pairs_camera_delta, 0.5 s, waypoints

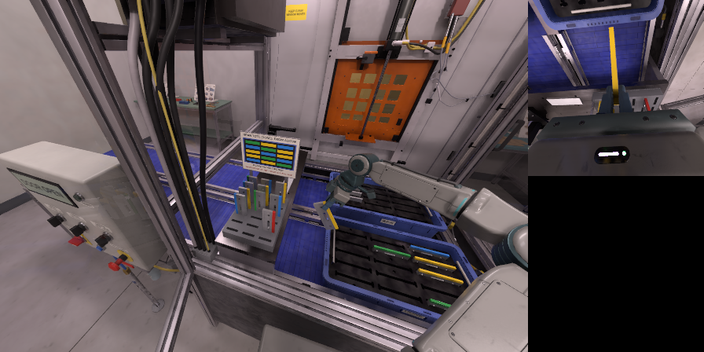R 245 118 702, -32 69 65, -33 56 -76, 9. Base. Head 16 35. Camera 1616, 0 -81 -58

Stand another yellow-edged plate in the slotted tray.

position x=+186 y=+62 z=+79 rotation rx=-11.2 ry=+19.2 rz=-26.2 grip=-9 | base forward=+0 left=+0 turn_left=+0.0 | head pan=-0.1 tilt=+0.0
